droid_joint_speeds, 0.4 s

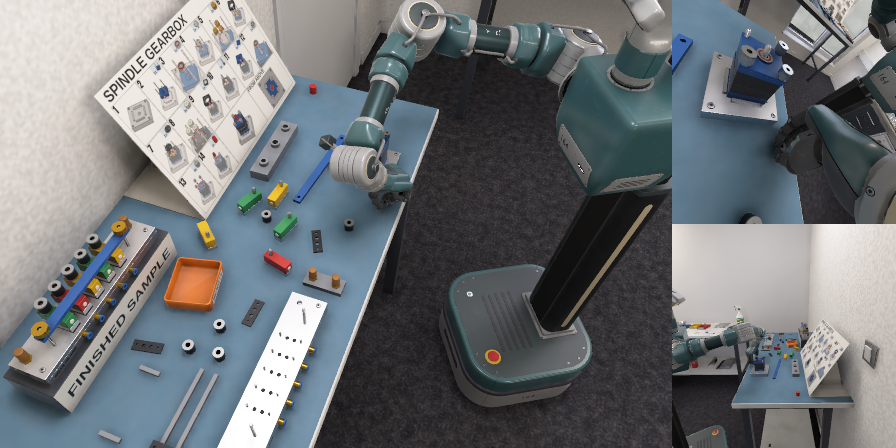R joints 103 12 -115 77 -54 104 28, 480 -29 18, -1 0 -100, -86 -51 1, 8, tips 15 35 124, 23 59 125, 6 59 125, -10 40 61, -21 40 55. Torso joints 602. Base. Camera 713 699 915, -11 -60 -79, -99 17 0

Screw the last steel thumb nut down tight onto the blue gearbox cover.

[0.09, 0.01, 0.04, 0.02, 0.04, 0.09, -0.02, 1.00, 0.000, 0.000, 0.000, 0.000, 0.000, 0.000, 0.000, 0.000, 0.000, 0.000, 0.002, -0.002, -0.001, 0.002, -0.003, 0.000, 0.000, 0.000, 0.000]
